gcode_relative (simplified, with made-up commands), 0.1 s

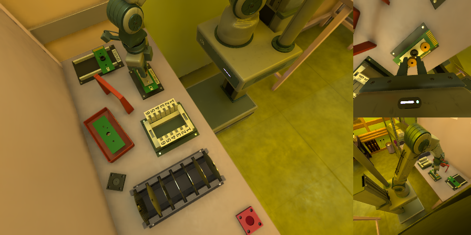R 483 14 930, 1 -1 -100, -57 -82 1, 22. Base. Camera 546 428 1440, -15 -35 -93, -88 47 -4

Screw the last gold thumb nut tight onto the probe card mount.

G91 G1 X0.8 Y7.3 Z-1.8 A0.0 B0.5 C7.3 S0.2
